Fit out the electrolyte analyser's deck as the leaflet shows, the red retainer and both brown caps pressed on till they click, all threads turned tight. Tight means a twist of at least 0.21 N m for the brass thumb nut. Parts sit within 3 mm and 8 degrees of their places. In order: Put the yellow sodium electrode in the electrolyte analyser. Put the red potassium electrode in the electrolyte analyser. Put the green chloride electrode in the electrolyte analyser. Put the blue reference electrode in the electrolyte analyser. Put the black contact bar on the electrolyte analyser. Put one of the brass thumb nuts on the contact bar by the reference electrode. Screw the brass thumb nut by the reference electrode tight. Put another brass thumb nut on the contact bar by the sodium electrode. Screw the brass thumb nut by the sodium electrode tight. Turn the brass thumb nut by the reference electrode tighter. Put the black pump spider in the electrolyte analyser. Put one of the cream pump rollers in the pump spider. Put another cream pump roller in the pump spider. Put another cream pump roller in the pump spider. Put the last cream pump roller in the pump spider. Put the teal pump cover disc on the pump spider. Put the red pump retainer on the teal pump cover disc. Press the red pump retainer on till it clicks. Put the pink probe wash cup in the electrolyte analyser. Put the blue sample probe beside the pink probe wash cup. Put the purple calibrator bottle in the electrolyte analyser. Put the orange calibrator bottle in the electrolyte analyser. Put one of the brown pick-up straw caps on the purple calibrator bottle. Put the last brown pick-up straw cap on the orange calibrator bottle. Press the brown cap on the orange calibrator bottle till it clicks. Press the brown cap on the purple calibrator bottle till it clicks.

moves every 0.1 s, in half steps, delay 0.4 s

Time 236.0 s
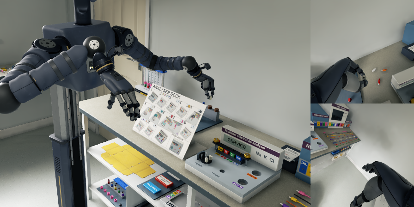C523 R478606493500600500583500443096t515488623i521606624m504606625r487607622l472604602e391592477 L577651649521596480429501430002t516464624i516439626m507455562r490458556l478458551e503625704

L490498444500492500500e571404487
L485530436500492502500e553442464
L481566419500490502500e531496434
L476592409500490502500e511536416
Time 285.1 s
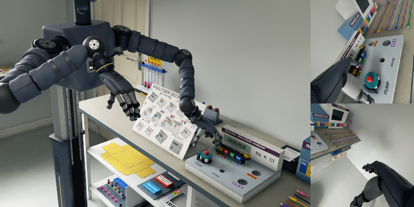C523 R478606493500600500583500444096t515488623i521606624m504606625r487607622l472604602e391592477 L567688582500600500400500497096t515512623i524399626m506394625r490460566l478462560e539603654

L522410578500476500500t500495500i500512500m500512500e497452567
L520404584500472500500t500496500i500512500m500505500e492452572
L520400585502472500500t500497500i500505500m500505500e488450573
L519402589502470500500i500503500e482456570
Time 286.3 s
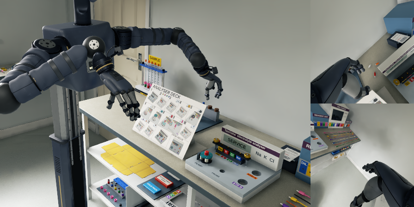C523 R478606493500600500583500444096t515488623i521606624m504606625r487607622l472604602e391592477 L577643631500600500419499441046t515484624i523423625m506422625r490460565l478461559e532582690

L488540602502448500500
L484538597500448500500
L480540596500448500500
L478538595502448500500
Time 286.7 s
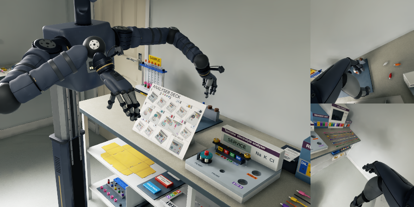C523 R478606493500600500583500444096t515488623i521606624m504606625r487607622l472604602e391592477 L577651654500600499448499415048t515485624i523422625m506422625r490460566l478461560e526584701

L472538596502446500500
L468538593500446500500
L464538592500448500500
L462538592500448500500
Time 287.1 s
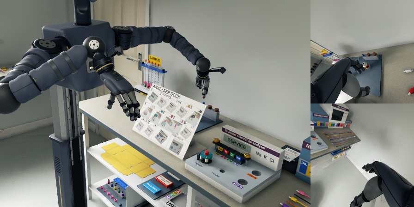C523 R478606493500600500583500444096t515488623i521606624m504606625r487607622l472604602e391592477 L573659675500600499484499401048t515485624i523422625m506422625r490460566l478461560e520583707

L458538593500448500500
L452538593500448500500
L446540591500448500500
L441540592502448500500
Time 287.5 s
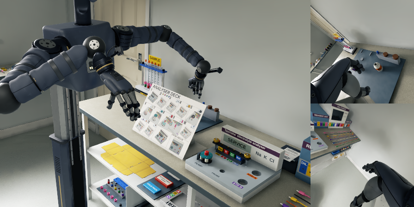C523 R478606493500600500583500444096t515488623i521606624m504606625r487607622l472604602e391592477 L566667695500600500523500403048t515485624i523422625m506422625r490460566l478461560e515583712

L437540593501448502500
L431542594500448502500
L424544594500448500500
L418544595500450500500
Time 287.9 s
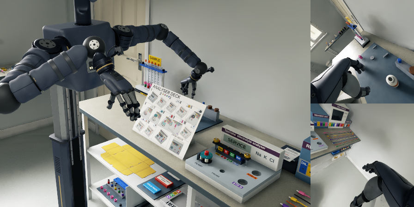C523 R478606493500600500583500444096t515488623i521606624m504606625r487607622l472604602e391592477 L555676715501600500559500419048t515485624i523422625m506422625r490460566l478461560e510582717

L413542591500454500500
L412542587500458500500
L414542579500462500500
L423544567500470500500
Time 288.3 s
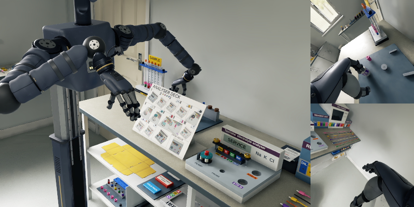C523 R478606493500600500583500444096t515488623i521606624m504606625r487607622l472604602e391592477 L540685735500600500585500447048t515485624i523422625m506422625r490460566l478461560e507581719

L442544551500478500500
L461540533500486500500
L480532515500492500500
L491522504
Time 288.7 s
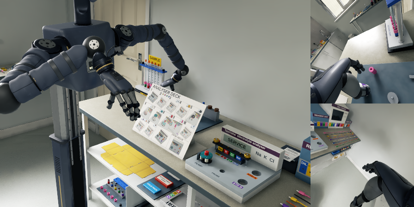C523 R478606493500600500583500444096t515488623i521606624m504606625r487607622l472604602e391592477 L524693752500600500596500472048t515485624i523422625m506422625r490460566l478461560e507583719

L496510499
hold
hold
L500500500
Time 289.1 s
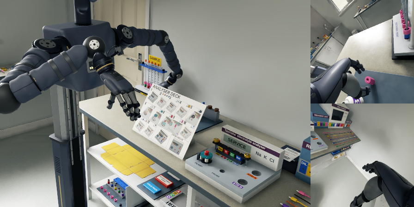C523 R478606493500600500583500444096t515488623i521606624m504606625r487607622l472604602e391592477 L515702760500600500599500484048t515485624i523422625m506422625r490460566l478461560e510591716

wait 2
L500510500t500495500i500505500m500505500
L500520500
L500526502t500495500i500505500m500505500e498532493
L500524502t500495500i500505500m501505500
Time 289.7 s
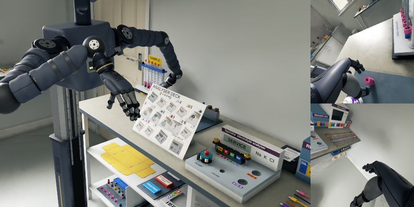C523 R478606493500600500583500444096t515488623i521606624m504606625r487607622l472604602e391592477 L514703760500600500599500484048t515485624i523422625m506422625r490460566l478461560e511592715

L498520501i500504500m501505500
L500514498498500500500t500496500i500505500m500505500
L500506500t500496500i500505500m500505500
Lt500495500i500505500m500505500
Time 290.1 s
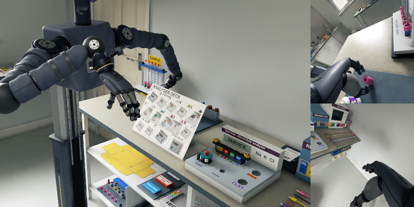C523 R478606493500600500583500444096t515488623i521606624m504606625r487607622l472604602e391592477 L514707760500600500599500484038t515480625i523426625m506427625r490460566l478461560e511597714

Lt500495500i500505500m500505500
Lt500495500i500505500m500505500
Lt499495500i500505500m500505500
Lt500499500i500501500m500501500
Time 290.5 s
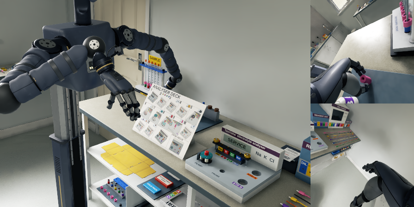C523 R478606493500600500583500444096t515488623i521606624m504606625r487607622l472604602e391592477 L514710760500600499599500484028t515475625i523432625m506433625r490460566l478461560e511601713

Lt500492498i500503499m500503498r500500499l501500499
Lt501485495i499505498m499506497r500500497l501500497
L500498500t502482494i499508497m499508496
L500488500r500500497
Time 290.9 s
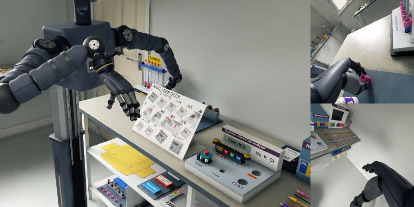C523 R478606493500600500583500444096t515488623i521606624m504606625r487607622l472604602e391592477 L514710760500600500599500484019t515472625i524437626m507438626r490460566l478461560e511601713

L503474497t501484495i498510497m500509496r500500497l501500498
L517458484500506500500l501500498
L535448470500512500500m500509497r500500497l500500498
L558446449500518500500r500500497l500500498
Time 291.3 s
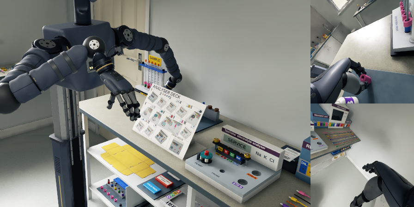C523 R478606493500600500583500444096t515488623i521606624m504606625r487607622l472604602e391592477 L514710760500600499599500484016t516469624i524437625m506439625r490460564l479461557e511601713

L577450431500526500500
L587460419500534500500r500499497l500499498
L590468413500538500500
L589474409500540500500
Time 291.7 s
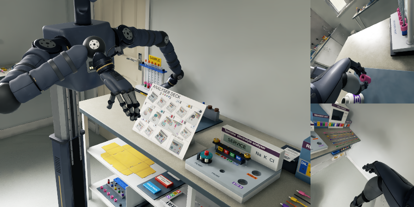C523 R478606493500600500583500444096t515488623i521606624m504606625r487607622l472604602e391592477 L518702757500600500598500480016t516469624i524437625m506439625r490460561l479460555e510590716

L586476404500542500500r499499499l500499499
L583476401500546500500
L579476400500548500500
L573476399500550500500r500498499l500499499
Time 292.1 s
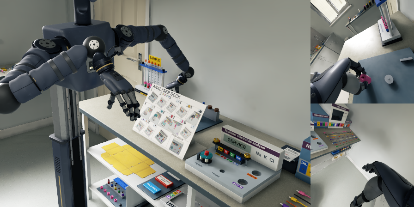C523 R478606493500600500583500444096t515488623i521606624m504606625r487607622l472604602e391592477 L535693741500600499591500458016t516469624i524438625m506439625r490459557l479460553e509584717

L569476398500552500500
L565476399500552500500
L560478400500550498500
L554478400500550498500e529508466
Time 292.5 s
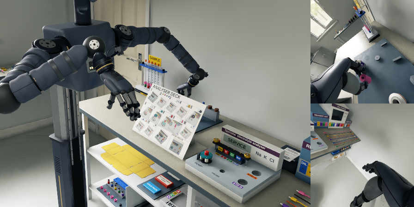C523 R478606493500600500583500444096t515488623i521606624m504606625r487607622l472604602e391592477 L553687720500600499572500430016t516469624i524438625m506439625r490458557l478459552e513586714

L548478399500552500500e530506464
L546476398500552500500e528506464
L542478399500552500500e528508462
L538478398498550500500
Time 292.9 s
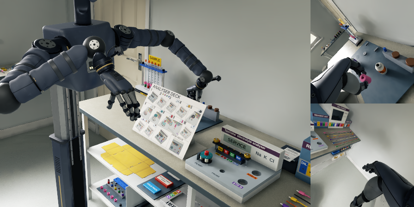C523 R478606493500600500583500444096t515488623i521606624m504606625r487607622l472604602e391592477 L566683701499600500545500411016t516469624i524438625m506439625r490457556l478458551e520590707

L534478399500550500500
L532476397500552500500
L529476394500552500500
L523478392498552500500
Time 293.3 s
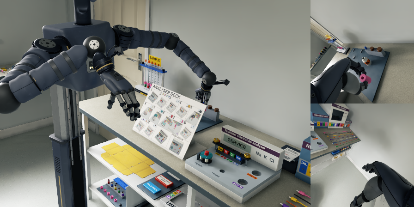C523 R478606493500600500583500444096t515488623i521606624m504606625r487607622l472604602e391592477 L577677677500600500504500400016t516469624i524438625m506439625r490457556l478458551e526592699

L521478392498550500500e524494454
L518476389500550500500
L515478384500552498500
L510494381498550500500
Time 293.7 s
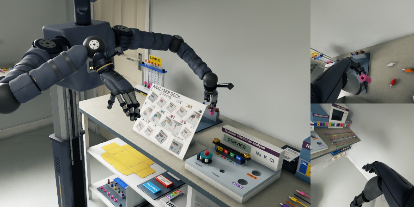C523 R478606493500600500583500444096t515488623i521606624m504606625r487607622l472604602e391592477 L584673658499600500471500404016t516469624i524438625m506439625r490457556l478458551e531593690

L508512378498550500500
L504530379498548500500
L499544382500546500500e511524424
L495550383500542500500e509522418
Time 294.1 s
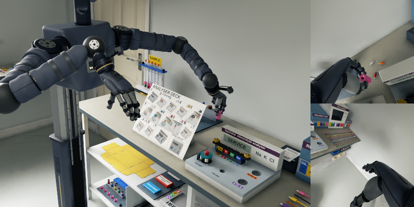C523 R478606493500600500583500444096t515488623i521606624m504606625r487607622l472604602e391592477 L588667631499600500434500425016t516469624i524438625m506439625r490457556l478458551e536593680

L493550381498540500500e504524412
L489550380498538500500
L484550383499536498500
L482550390499532498500t499484495
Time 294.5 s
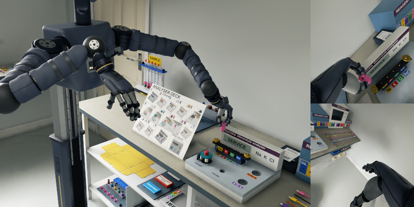C523 R478606493500600500583500444096t515488623i521606624m504606625r487607622l472604602e391592477 L589671608499600500414499449016t516469624i524438625m506439625r490457556l478458551e540597664

L482550400498528500500
L485552422500520500500
L489550446500512500500e474524440
L494540474498506500500
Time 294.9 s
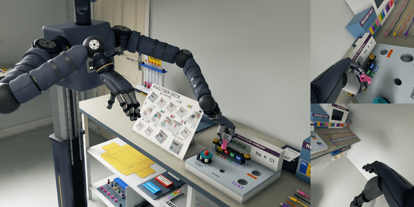C523 R478606493500600500583500444096t515488623i521606624m504606625r487607622l472604602e391592477 L587683580499600500402499480016t516469624i524438625m506439625r490457556l478458551e539603645

L498524491
L500514502
hold
hold
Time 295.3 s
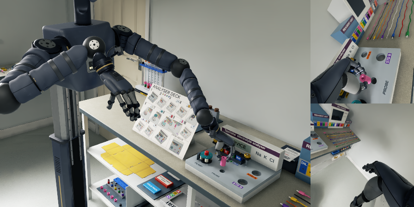C523 R478606493500600500583500444096t515488623i521606624m504606625r487607622l472604602e391592477 L584694562499600501400499496016t515469624i524438625m506439625r490457556l478458551e534610629

hold
L500498500500500498500t502484495m500509496
L498500500501500494500
L498504500502500492500
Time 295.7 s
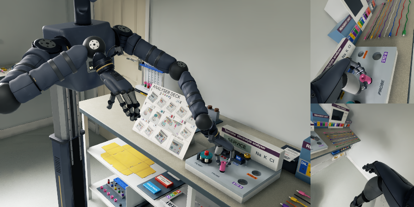C523 R478606493500600500583500444096t515488623i521606624m504606625r487607622l472604602e391592477 L583698561499600500400499497016t515469624i524438625m506439625r490457556l478458551e532612627

L499508498
L500510500
L500510500
L500512502
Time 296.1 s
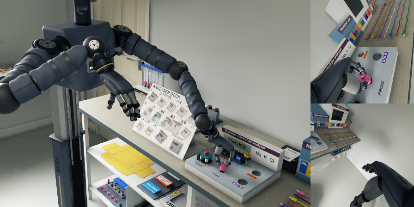C523 R478606493500600500583500444096t515488623i521606624m504606625r487607622l472604602e391592477 L584698561501600500400501497016t515469624i524438625m506439625r490457556l478458551e532612627

L500512500
L500512500
L500510500
L498510500
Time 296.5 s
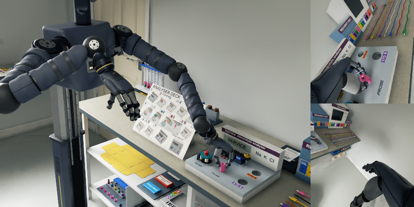C523 R478606493500600500583500444096t515488623i521606624m504606625r487607622l472604602e391592477 L583700561503600501400503497016t516469624i524438625m506439625r490457556l478458551e531613626

L500508500
L500506500
hold
hold
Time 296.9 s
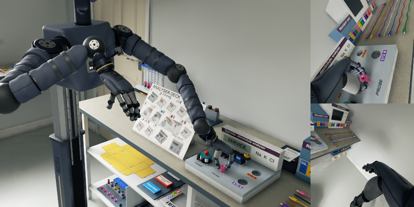C523 R478606493500600500583500444096t515488623i521606624m504606625r487607622l472604602e391592477 L583702561503600501400503497016t516469624i524438625m506439625r490457556l478458551e530615625

hold
L500498500t500492498i499505499m500504498
Lt500501500i500501500m500501500
Lt500501500i500499500m500499500
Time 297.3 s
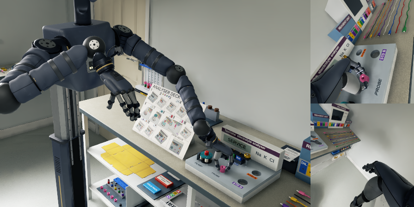C523 R478606493500600500583500444096t515488623i521606624m504606625r487607622l472604602e391592477 L583703561503600501400503497016t516469624i524438625m506439625r490457556l478458551e529616624

L500496500t500502500i500497500m500497500
L500486500t500503500i500496500m500496500
L500474502t500507500i500492500m500490500r500501502l500501501
L500464502r500504504l501502505
L500460500r500501505l500501503
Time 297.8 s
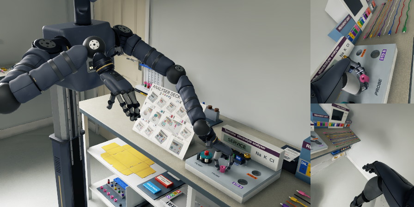C523 R478606493500600500583500444096t515488623i521606624m504606625r487607622l472604602e391592477 L583703561503600501400503497018t516471625i524437626m506439625r490457556l478458551e529616625

L500474500r500501503l501502505
L500490500r500499504l500500503
hold
Lr500499503l500500502
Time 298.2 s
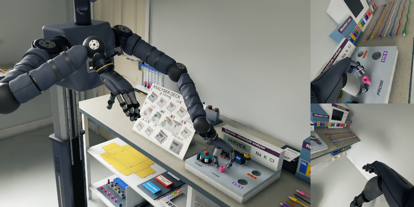C523 R478606493500600500583500444096t515488623i521606624m504606625r487607622l472604602e391592477 L583698561503600501400503497033t515477625i524430626m506430626r490458558l478459552e531613627

Lr500500502
Lt499503501i499495501m500504498r500501501
Lt499513502i497484502m499517487
Lt500524500i496473500m499527469r500501501l501500501
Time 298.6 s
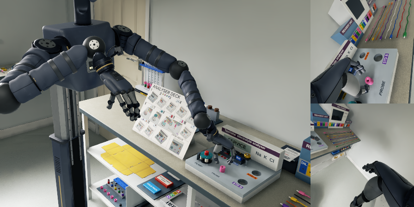C523 R478606493500600500583500444096t515488623i521606624m504606625r487607622l472604602e391592477 L583695561503600501400503497036t515479625i524428626m506428626r490459563l478460557e533611628

Lt501528498i495473497m500523460
Lt501521497i494483496m501511467r500500501
Ll500501500
Lm500501493
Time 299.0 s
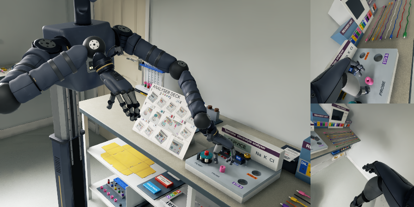C523 R478606493500600500583500444096t515488623i521606624m504606625r487607622l472604602e391592477 L583695561503600501400503497044t514487626i522417628m506440617r490459565l478460559e533611628

Lm500500495
L500496502t500492501i500504501
L501484513500498500500t500484501i500511501m500499498
L501468529500496500500t500485501i500512501e520474534
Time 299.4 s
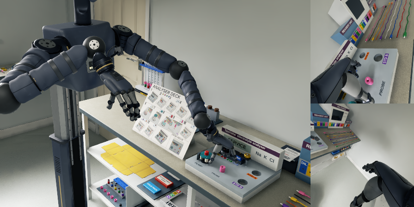C523 R478606493500600500583500444096t515488623i521606624m504606625r487607622l472604602e391592477 L583695561503600501400503497071t515512623i516395624m506457578r490460566l479461559e533611628

L499454551500492500500t500488500i500513500e527464556
L500444574500486500500t499487500i499513500e528462575
L501436593500482500500t499486500i499513500e524460591
L501430603500478502500t500488500i500513500e519456598
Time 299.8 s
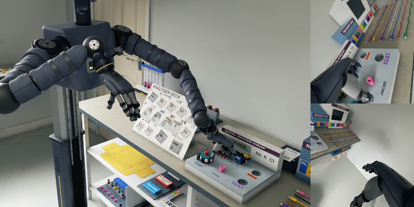C523 R478606493500600500583500444096t515488623i521606624m504606625r487607622l472604602e391592477 L583693562503600501400503496056t516501624i515403625m506457574r490460566l479461559e533611630

L500426605500476502500t500499500i500502500e512452598
L500426607501474502500t500494499i501507499m500500498r500500499l500499499
L502426608501474502500t500498500i500504500m501500500r500500501l500500501
L502424608500472502500t500497500m500500501r500500501l500500501
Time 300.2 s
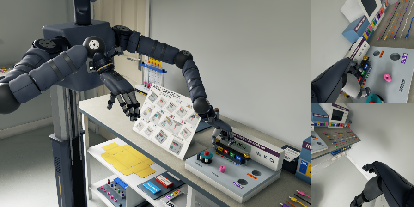C523 R478606493500600500583500444096t515488623i521606624m504606625r487607622l472604602e391592477 L584681579504600501401504486032t515485625i514419625m506456574r490460566l479461559e539603645

L500426607500472500500t500496500i500504500m500500501r499500500l501500500
L500426607502472500500t500501500i500500501r499500500l501500500
L502428608501470502500t500501500i500499500r500500499e474464578
L501438610500468502500i500499500r501500500e471464573
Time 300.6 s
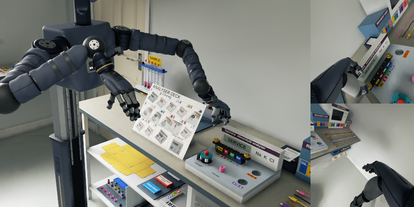C523 R478606493500600500583500444096t515488623i521606624m504606625r487607622l472604602e391592477 L584665601503600501405503467023t515480624i515426625m507456574r490460566l478461559e540594665

L500480614500466502500
L499522619500464502500
L502540622500464502500
L504544623500464500500
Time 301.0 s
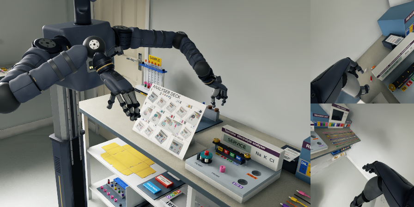C523 R478606493500600500583500444096t515488623i521606624m504606625r487607622l472604602e391592477 L584649624502600501415503448023t515480624i515427626m506456574r490460566l479461560e536586683

L502544622500464500500
L500544622500464500500
L498542621500464500500
L500542622500466500500
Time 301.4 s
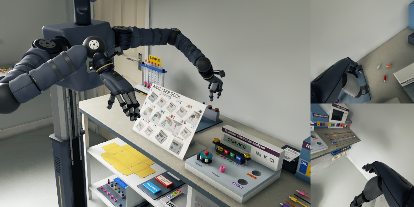C523 R478606493500600500583500444096t515488623i521606624m504606625r487607622l472604602e391592477 L584653650501600501431501428023t515480624i515427625m506456574r491460566l479461560e528585698

L500542622500466500500
L500544622500466500500
L500544622500468500500
L501542620500470500500
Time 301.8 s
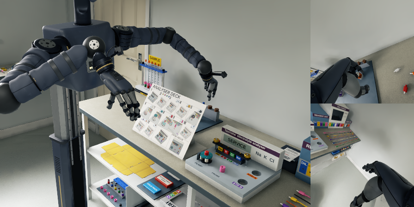C523 R478606493500600500583500444096t515488623i521606624m504606625r487607622l472604602e391592477 L584663676501600501452501412023t515480624i515427625m506456574r491460566l479461560e521585707

L500542622500472500500
L501542620500472500500
L500544614500476500500
L501546603500480500500e517516482
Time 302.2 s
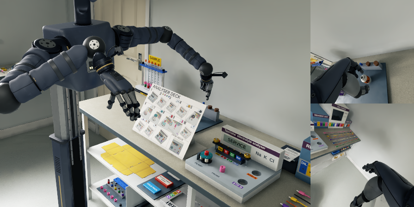C523 R478606493500600500583500444096t515488623i521606624m504606625r487607622l472604602e391592477 L584672702500600500475500403023t515480624i515427625m506456574r491460566l479461560e516585711

L500546582500484500500
L502540556500488498500
L498534532
L500524515
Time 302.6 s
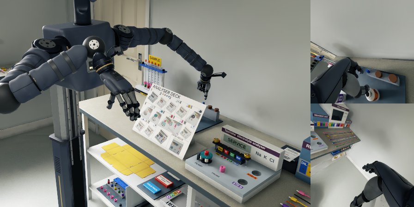C523 R478606493500600500583500444096t515488623i521606624m504606625r487607622l472604602e391592477 L584682727500600500494500400023t515480624i515427625m506456574r491460566l479461560e516587711

L499512504
hold
hold
hold
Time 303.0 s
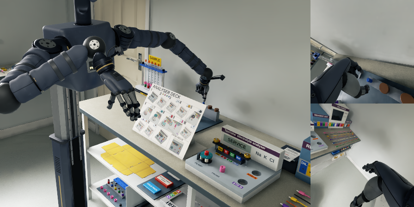C523 R478606493500600500583500444096t515488623i521606624m504606625r487607622l472604602e391592477 L584690738500600500501500400023t515480624i515427625m506456574r491460566l479461560e520592706

L500508500t500496500i500504500
L500518498502498500500t500495500i500505500
L502524499t500495500
L500524498t500496500i500505500
L500518500t500496500i500505500
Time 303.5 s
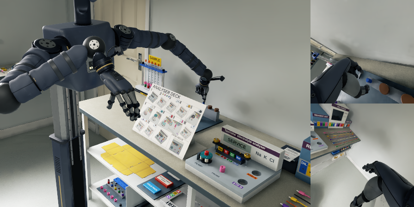C523 R478606493500600500583500444096t515488623i521606624m504606625r487607622l472604602e391592477 L584691738500600500501500400023t515480624i515427625m506456574r491460566l479461560e521593705

L500512500t500496500i500505500
Lt500496500i500505500
Lt500496500i500505500
Lt500496500i500505500
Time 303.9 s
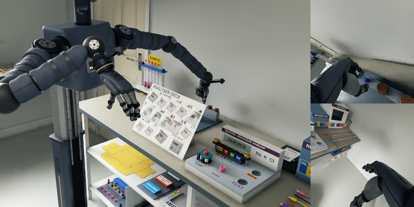C523 R478606493500600500583500444096t515488623i521606624m504606625r487607622l472604602e391592477 L584695738500600501502501400015t515475624i515432625m506456574r491460566l479461560e522597702

L500500500t500496500i501505500
Lt500496500i501505500
Lt500499500i500503500
Lt500495498i500506498m500500499l500500499
